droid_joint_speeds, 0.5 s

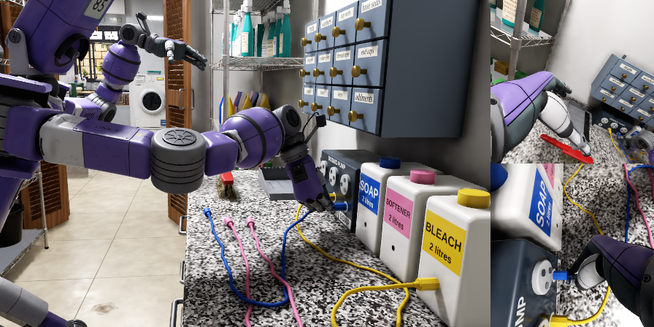R joints 109 32 -67 68 -132 92 -15, 718 -254 54, 70 19 -69, -35 -75 -56, 0, tips 12 42 124, 16 57 127, 6 45 63, -10 43 56. L joints 100 64 -8 105 91 -85 73, 497 277 389, 27 -82 -51, -95 -30 -2, 96, tips 15 12 123, 21 -106 124, 4 -106 125, -13 -107 122. Torso joints 343. Base. Camera 237 -1006 338, 33 92 -21, 94 -33 2

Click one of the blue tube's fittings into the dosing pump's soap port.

[-0.05, 0.12, 0.00, 0.24, -0.02, 0.00, 0.05, 1.00, 0.000, 0.000, 0.000, 0.000, 0.000, 0.000, 0.000, 0.000, 0.000, 0.000, 0.000, 0.000, 0.00, 0.01, 0.01, 0.01, 0.01, 0.00, 0.01, 0.00, 0.000, 0.000, 0.000, 0.000, 0.000, 0.000, 0.000, 0.000, 0.000, 0.000, 0.000, 0.000, 0.000, 0.001, 0.000, 0.001]
